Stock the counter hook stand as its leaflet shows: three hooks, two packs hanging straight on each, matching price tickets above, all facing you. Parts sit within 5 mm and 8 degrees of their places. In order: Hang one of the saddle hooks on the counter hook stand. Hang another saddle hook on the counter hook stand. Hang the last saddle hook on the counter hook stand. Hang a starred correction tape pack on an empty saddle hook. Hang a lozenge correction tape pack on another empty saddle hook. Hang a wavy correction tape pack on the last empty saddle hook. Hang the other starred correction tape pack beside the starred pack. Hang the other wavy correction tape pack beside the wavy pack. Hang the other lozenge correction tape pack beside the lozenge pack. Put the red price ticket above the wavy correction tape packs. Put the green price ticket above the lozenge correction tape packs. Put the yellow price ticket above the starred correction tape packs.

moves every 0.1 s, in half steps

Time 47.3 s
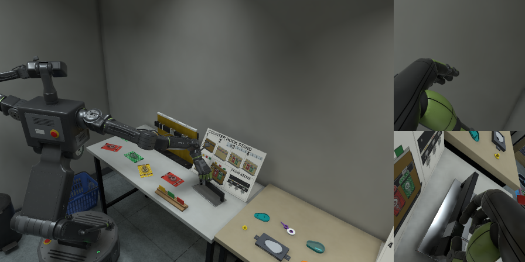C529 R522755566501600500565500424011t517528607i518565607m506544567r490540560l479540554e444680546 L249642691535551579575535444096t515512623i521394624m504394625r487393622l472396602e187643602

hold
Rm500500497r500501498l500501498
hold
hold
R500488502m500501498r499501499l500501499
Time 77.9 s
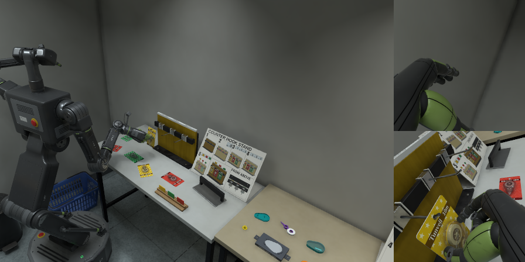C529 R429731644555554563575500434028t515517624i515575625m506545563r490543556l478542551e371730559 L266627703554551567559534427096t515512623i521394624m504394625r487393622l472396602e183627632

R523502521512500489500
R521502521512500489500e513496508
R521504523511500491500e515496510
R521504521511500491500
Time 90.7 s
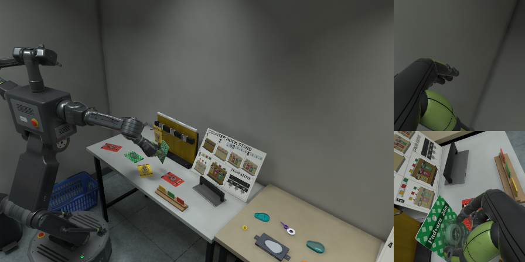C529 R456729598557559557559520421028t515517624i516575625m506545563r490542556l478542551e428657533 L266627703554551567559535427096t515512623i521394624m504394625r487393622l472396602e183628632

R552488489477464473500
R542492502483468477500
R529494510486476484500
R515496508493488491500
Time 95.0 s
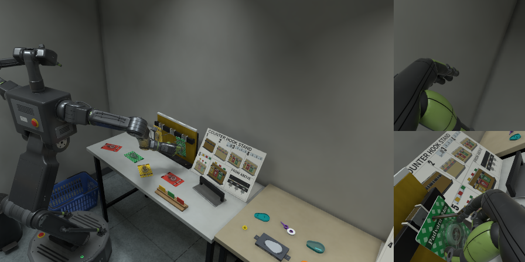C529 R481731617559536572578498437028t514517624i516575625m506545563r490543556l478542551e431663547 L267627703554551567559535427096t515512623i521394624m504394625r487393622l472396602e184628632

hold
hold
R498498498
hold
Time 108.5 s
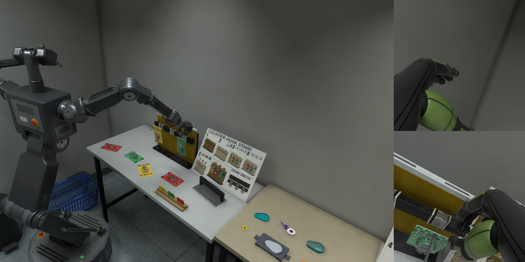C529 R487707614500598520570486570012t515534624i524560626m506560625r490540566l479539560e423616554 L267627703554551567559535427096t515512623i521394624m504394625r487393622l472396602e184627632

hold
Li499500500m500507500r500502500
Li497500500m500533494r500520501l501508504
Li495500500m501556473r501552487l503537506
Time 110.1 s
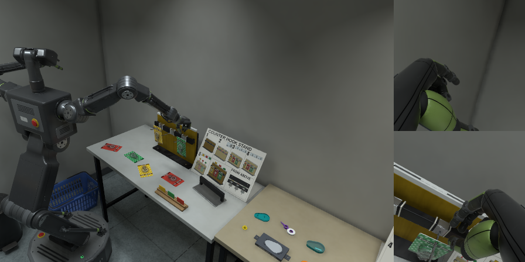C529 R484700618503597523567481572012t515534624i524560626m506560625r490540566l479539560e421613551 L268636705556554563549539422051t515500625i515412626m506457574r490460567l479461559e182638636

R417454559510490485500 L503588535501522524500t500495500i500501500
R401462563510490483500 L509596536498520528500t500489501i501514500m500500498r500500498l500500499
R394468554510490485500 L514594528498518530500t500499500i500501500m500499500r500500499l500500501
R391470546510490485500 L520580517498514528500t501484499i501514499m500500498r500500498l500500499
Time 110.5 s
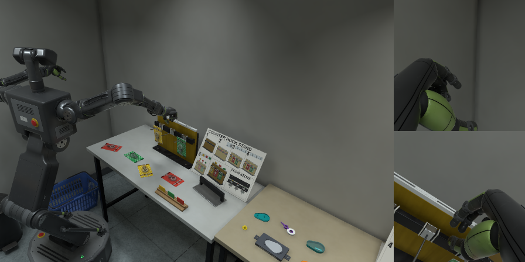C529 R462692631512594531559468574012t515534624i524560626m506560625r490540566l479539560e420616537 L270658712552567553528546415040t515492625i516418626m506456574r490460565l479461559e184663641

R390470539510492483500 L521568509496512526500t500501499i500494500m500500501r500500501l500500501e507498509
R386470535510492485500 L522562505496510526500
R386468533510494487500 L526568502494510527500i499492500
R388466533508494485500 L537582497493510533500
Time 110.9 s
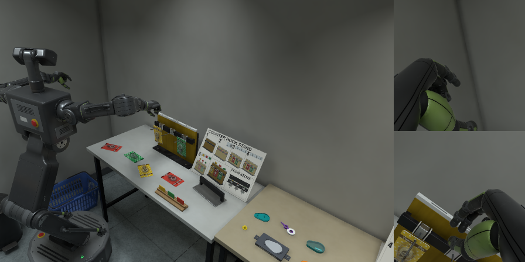C529 R437685640521590539550456574012t515534624i524560626m506560625r490540566l479539560e423627530 L276674713540579547510547412042t515492624i515414626m506457574r490460566l478461560e187669645

R401470531508496487500 L548592488491512539500
R424476526505498491500 L558592476488512543500
R447482519503498494500 L565588467488510545500
R475490509 L564580462486506543500
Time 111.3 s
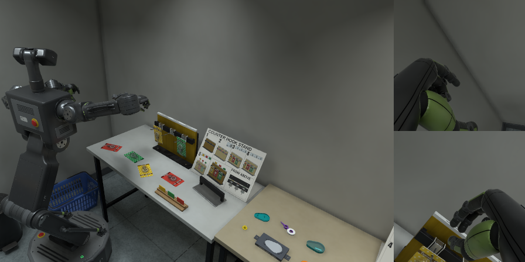C529 R422680646527587542546450574012t515534624i524560626m506560625r490540566l479539560e426629538 L288695707516592536488538408042t515493624i515414626m506456574r490460566l478461560e203686656

R494496501502498500500 L558572461483502538500
L545558470484500528500
R499498496 L526540483489498519500
L509520493
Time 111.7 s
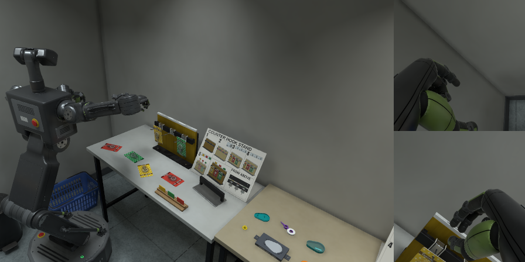C529 R422680645526587543546450573012t515534624i524560626m506560625r490540566l479539560e426629538 L296706702497596527482526405042t515493624i515414626m506456574r490460566l478461560e221694663

hold
hold
hold
hold
hold
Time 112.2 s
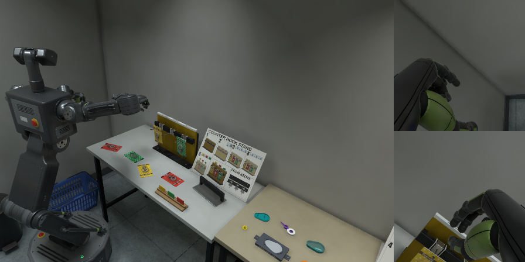C529 R422680646526587543546450574012t515534624i524560626m506560625r490540566l479539560e426629538 L296707702497596527482526405042t515493624i515414626m506456574r490460566l478461560e221694663

hold
hold
L496496499 B500499500
B499496499
B499491498
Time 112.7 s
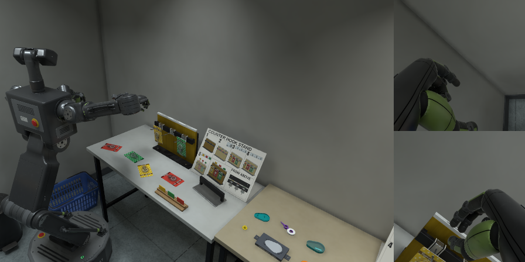C529 R423680645526587542546450574012t515534624i524560626m506560625r490540566l479539560e426629538 L297707702497596527482526405042t515493624i515414626m506456574r490460566l478461560e222694663

B498486497
B497480496
L505498495 B496474495
B495470494
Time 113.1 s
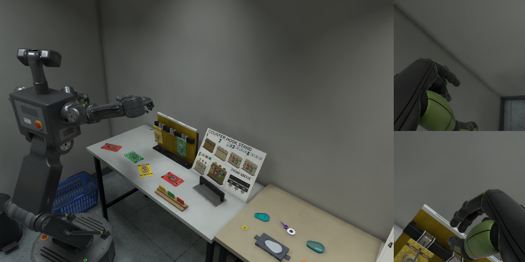C529 R432680638527587542547450573012t515534624i524560626m506560625r490540566l479539560e433629531 L307707696498596527481526405042t515493624i515414626m506456574r490460566l478461560e230694659

B494466493
B494461492
B494456491
B493453490
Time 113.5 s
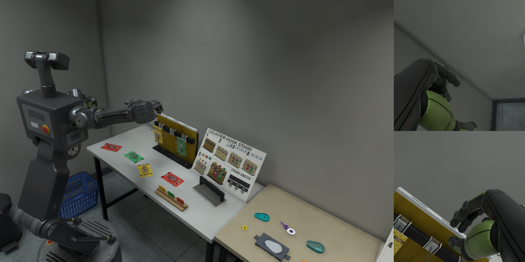C529 R449680624528587541549450572012t515534624i524560626m506560625r490540566l479539560e446629519 L325707686499596527479526406042t515493624i515414626m506456574r490460566l478461560e246694651

B492450489
B491447489
B490443488
B490441488
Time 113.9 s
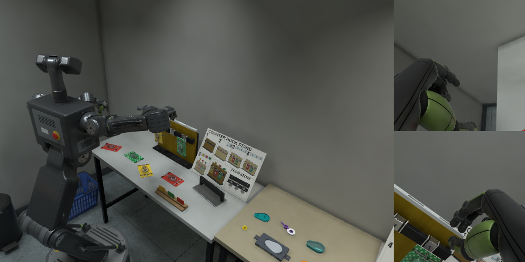C529 R471680605530587540551450570012t515534624i524560626m506560625r490540566l479539560e464629500 L350707671499596527475526407042t515493624i515414626m506456574r490460566l478461560e269694640

B490439487
B490437487
B490436486
B490436487
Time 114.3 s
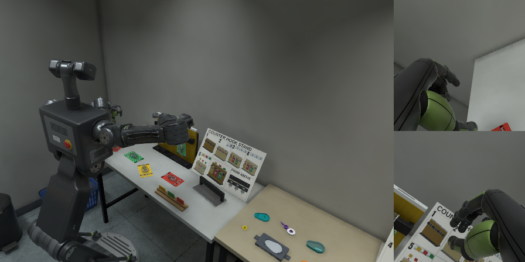C529 R496680582531587539554450568012t515534624i524560626m506560625r490540566l479539560e485629478 L378707653500596527471526408042t515493624i515414626m506456574r490460566l478461560e295694625

B490435487
B489435487
B489436486
B490437486
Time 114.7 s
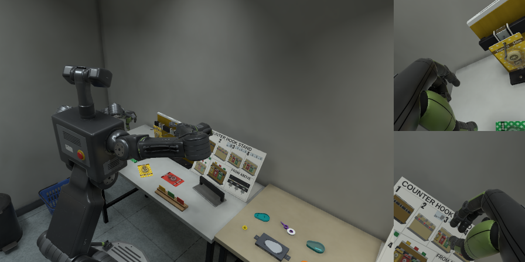C529 R521680557533587538557450565012t515534624i524560626m506560625r490540566l479539560e505629454 L405706633501596527468526409042t515493624i515414626m506456574r490460566l478461560e322694609

B490439487
B490440488
B491444488
B492445489
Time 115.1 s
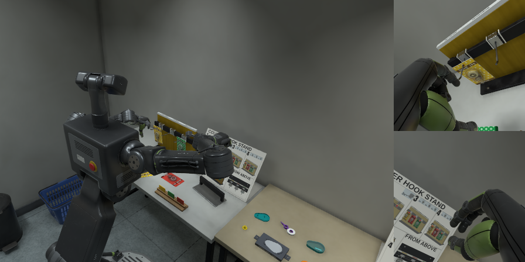C529 R542680534534587537559450563012t515534624i524560626m506560625r490540566l479539560e523629431 L430706614502596527464526410042t515493624i515414626m506456574r490460566l478461560e346694593

B492449490
B492452490
B493456490
B494461492
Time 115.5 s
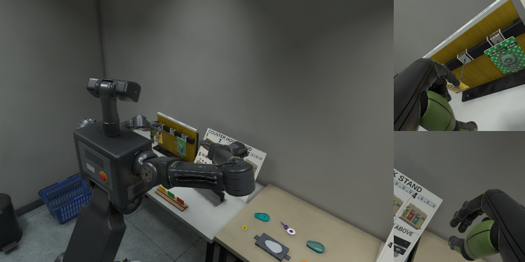C529 R559680515535587536561450561012t515534624i524560626m506560625r490540566l479539560e536629412 L449706599503596527461526412042t515493624i515414626m506456574r490460566l478461560e364694579

B494465493
B495469493
B496473494
B497479496
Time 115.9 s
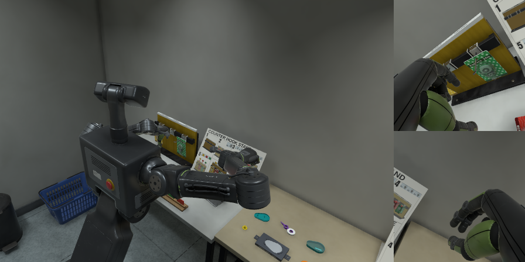C529 R569680503536587535562450560012t515534624i524560626m506560625r490540566l479539560e545629400 L460706588504596527460526412042t515493624i515414626m506456574r490460566l478461560e376694570

B498484497
B498490498
B499495499
hold
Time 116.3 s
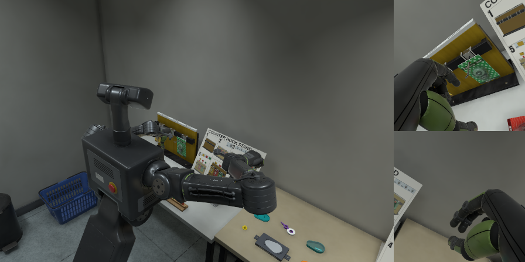C529 R571680499536587535563450560012t515534624i524560626m506560625r490540566l479539560e548628395 L463706586504596527459526412042t515493624i515414626m506456574r490460566l478461560e381694567

hold
hold
hold
hold
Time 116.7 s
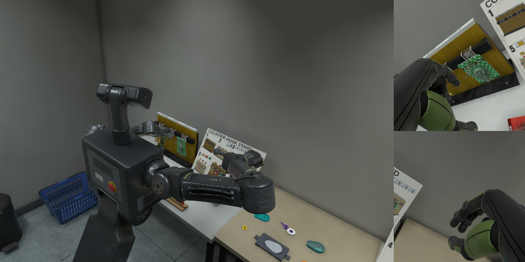C529 R571680500536587535563450560012t515534624i524560626m506560625r490540566l479539560e548629395 L463707586504596527459526412042t515493624i515414626m506456574r490460566l478461560e381694567

hold
hold
hold
R498502500 L498504500
R498516500e500518502 L498518500e500518500
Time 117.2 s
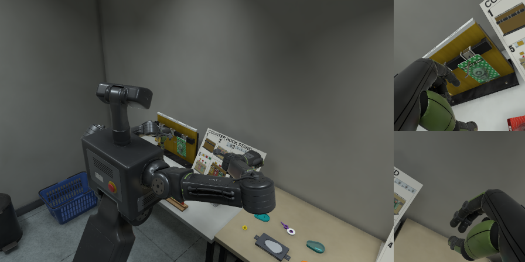C529 R571681500536587535563450560012t515534624i524560626m506560625r490540566l479539560e548629395 L463707586504596527459526413042t515493624i515414626m506456574r490460566l478461560e381695567

R498534498e500536500 L498534500e500536500
R496546497e502546502 L496544497e500546498
R496546499e504544503 L498546498e498544498
R498542500e502542502 L498542500e498542500
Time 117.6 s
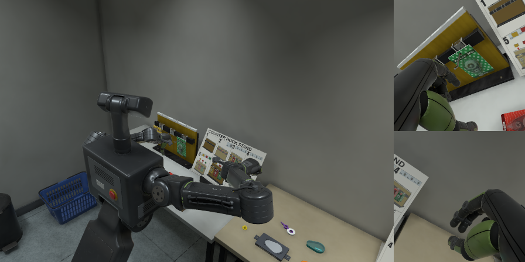C529 R571692500536587535563450560012t515534624i524560626m506560625r490540566l479539560e548638395 L463718586504596527459526412042t515493624i515414626m506456574r490460566l478461560e380703566

R500534500e498538500 L498534502e502540502
R498522500e496530497 L498524500e505534505
hold
hold
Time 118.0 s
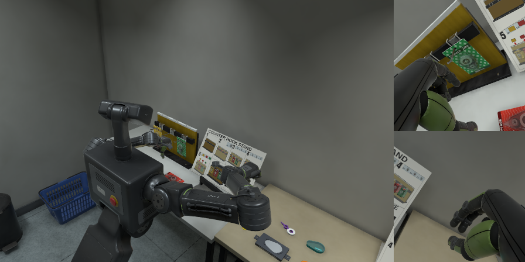C529 R571696500536587535563450560012t515534624i524560626m506560625r490540566l479539560e548645395 L463722586504596527459526412042t515493624i515414626m506456574r490460566l478461560e381710567

hold
hold
R498500498
L500506498500502502500
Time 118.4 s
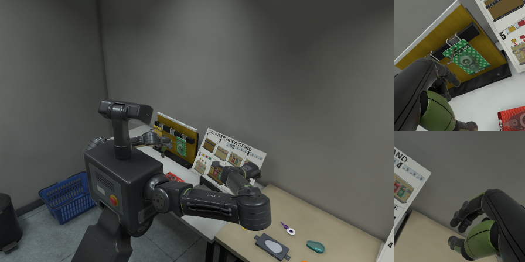C529 R571696500536587535563450560012t515534624i524560626m506560625r490540566l479539560e548644395 L463722586504596527459526413042t515493624i515414626m506456574r490460566l478461560e381710567

L510526497499504508500
L521552497500508516500
L527578496498514528500
L531594492497518536500
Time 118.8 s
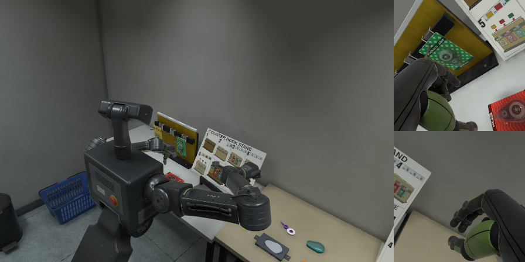C529 R571696500536587535563450560012t515534624i524560626m506560625r490540566l479539560e548645395 L468736585490596526448517416042t515493624i515414626m506456574r490460566l478461560e386713566

L534598488499520538500
L532592486499518536500
L521574491498512528500e541512494
L513550494500508518500
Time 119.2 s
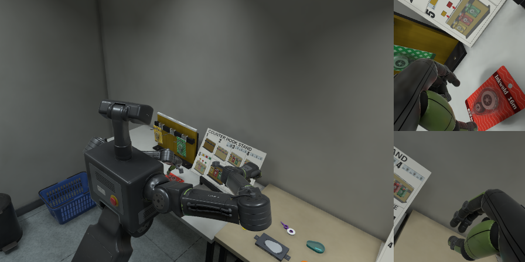C529 R571696500536587535563450560012t515534624i524560626m506560625r490540566l479539560e548645395 L473755583469591527437501422042t515493624i515414626m506456574r490460566l478461560e396717564

L505522497
hold
hold
L496498499500500500500
L498500500
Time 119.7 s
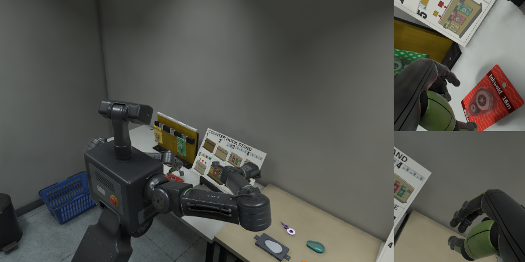C529 R571696499536587535563450560012t515534624i524560626m506560625r490540566l479539560e548645395 L474757583467591527436500423042t515493624i515414626m506456574r490460566l478461560e398718563

L503510496
L507524493498502502500
L505530493
L503526496500502500500
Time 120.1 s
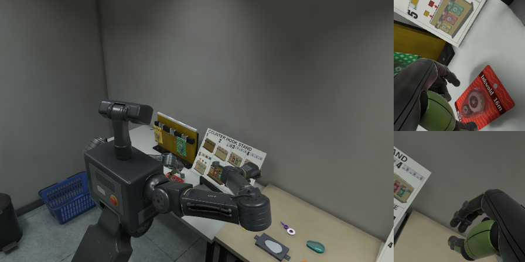C529 R571696499536587535563450560012t515534624i524560626m506560625r490540566l479539560e548645395 L475761582467590527435499424042t515493624i515414626m506456574r490460566l478461560e399720562

L500524498
L496524497
L496518499
L498506500
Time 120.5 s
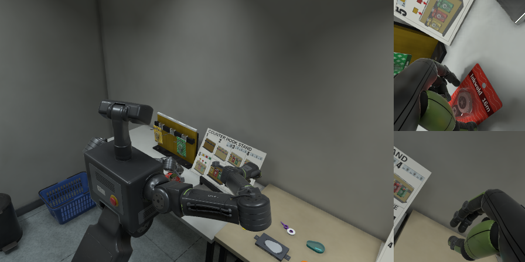C529 R571696499536587535563450560012t515534624i524560626m506560625r490540566l479539560e548645395 L475766581467590527435499424042t515493624i515414626m506456574r490460566l478461560e399721561

hold
Lt500497500i500502500
Lt500487500i500511500
Li500511500
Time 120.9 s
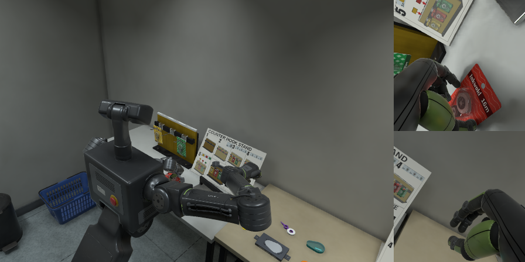C529 R571696499536587535563450560012t515534624i524560626m506560625r490540566l479539560e548645395 L475767581467590527435499424033t515486625i515420626m506456574r490460566l478461560e399721560

Lt500489500i500511500
Lt500499500i500505500
Lt500498499i501506499m500500499r500500499l501500499
Lt500493498i501510498m500500497r500500497l501500497
Lt501488498i502512498
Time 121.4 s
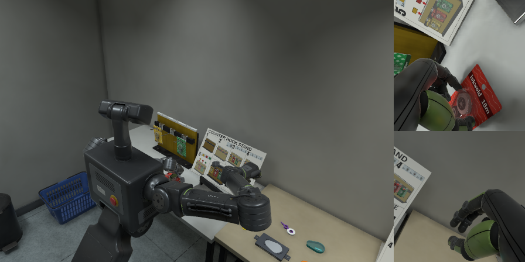C529 R571696499536587535563450560012t515534624i524560626m506560625r490540566l479539560e548645395 L475766581467590527435499424028t515484624i515425625m506456572r490460564l479461558e399721560

Lt501487498i501511498m500500497r500500497
Lt501486498i501513498m500500497r500500497l501500497
Lt501486498m500500497r500500497
Lm500500497r500500497
Lm500500497r500500497l500500498
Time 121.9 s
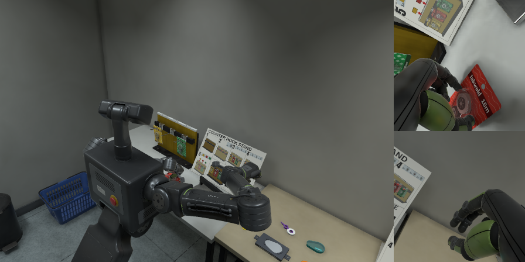C529 R571696499536587535563450560012t515534624i524560626m506560625r490540566l479539560e548645395 L475766581467590527435499424027t515483624i515425625m506456568r491460560l480461555e399721560

hold
L498484500500498498500m500500497r500499497l500500498
L496466501501496496500
L489452507500486486500
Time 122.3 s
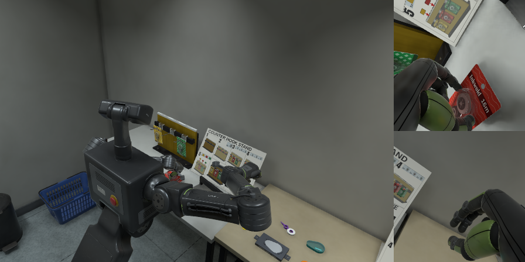C529 R571696499536587535563450560012t515534624i524560626m506560625r490540566l479539560e548645395 L475762582469591526437501422027t515483624i515425625m506456565r491460557l479461552e398721561

L480448511500476474500m500499498r499499499l500499499e475492507
L471452518501468466500e461494503
L462454525501464462500
L456456528501464460500r500498499l500499499
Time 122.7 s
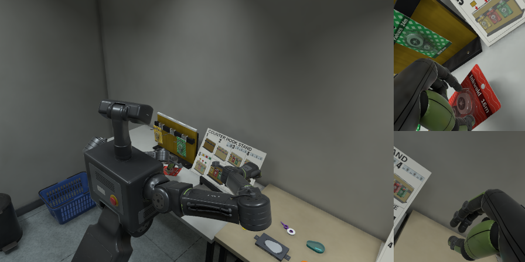C529 R571696500536587535563450560012t515534624i524560626m506560625r490540566l479539560e548645395 L469752586489597522460516410028t515483624i515425625m506455563r490459557l479460552e390720561

L454458530503462460500
L452462530503462460500
L451464532503464460500
L451466534503464460500e449494489
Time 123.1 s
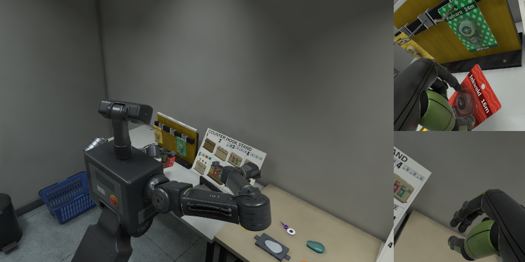C529 R571696500536587535563450560012t515534624i524560626m506560625r490540566l479539560e548645395 L460743593513596524494525403028t515483624i515425625m506455563r490457556l478459551e378720559

L451466534503464460500e453494488
L453466532503464460500e457496486
L455468530505462460500e462498485
L455468532505462460500
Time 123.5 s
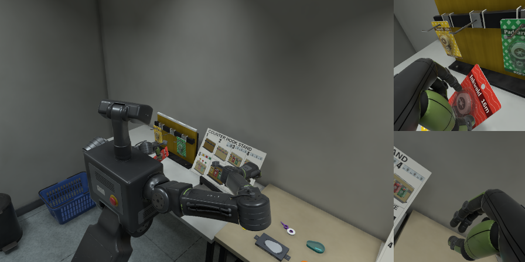C529 R571696500536587535563450560012t515534624i524560626m506560625r490540566l479539560e548645395 L451736601534588534529525408028t515483624i515425625m506455563r490457556l478459551e368718556

L457470534503464460500
L461470535506464458500
L465470536506464458500
L473472537505466460500
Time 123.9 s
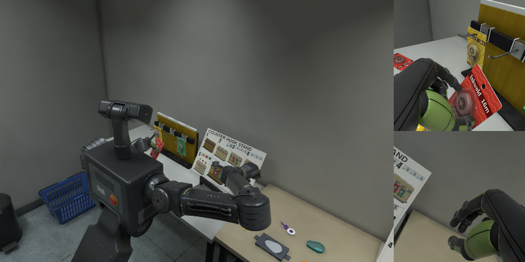C529 R571696500536587535563450560012t515534624i524560626m506560625r490540566l479539560e548645395 L443729609549573548559513421028t515483624i515425625m506455563r490457556l478459551e363720551

L482476540505468462500
L495484538505472466500e523518495
L508490531506480475500
L509494519504488486500
